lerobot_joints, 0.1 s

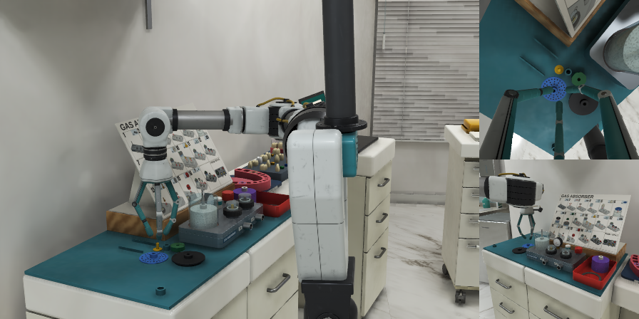R joints 68 75 -64 100 -97 93 31, 475 -397 76, 0 0 -100, -99 12 0, 30, tips 0 -21 200, 19 11 199, -18 11 200. Torso joints 324. Base. Camera -52 1101 665, 20 -95 -24, -98 -20 -1
{"j1.pos": 67.7, "j2.pos": 74.6, "j3.pos": -63.6, "j4.pos": 100.0, "j5.pos": -96.6, "j6.pos": 92.6, "j7.pos": 30.5, "grip.pos": 17, "thumb_x.pos": 0.0, "thumb_y.pos": -21.1, "thumb_z.pos": 199.7, "index_x.pos": 18.9, "index_y.pos": 11.0, "index_z.pos": 199.1, "middle_x.pos": -18.3, "middle_y.pos": 10.9, "middle_z.pos": 199.5, "t1.pos": 324.3, "forward.pos": 0.0, "left.pos": 0.0, "turn_left.pos": 0.0}

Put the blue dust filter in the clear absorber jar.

{"j1.pos": 67.0, "j2.pos": 71.8, "j3.pos": -64.4, "j4.pos": 99.1, "j5.pos": -98.1, "j6.pos": 91.6, "j7.pos": 27.1, "grip.pos": 17, "thumb_x.pos": 0.0, "thumb_y.pos": -21.1, "thumb_z.pos": 199.6, "index_x.pos": 19.0, "index_y.pos": 11.1, "index_z.pos": 199.1, "middle_x.pos": -18.3, "middle_y.pos": 11.0, "middle_z.pos": 199.5, "t1.pos": 324.3, "forward.pos": 0.1, "left.pos": 0.1, "turn_left.pos": 0.0}
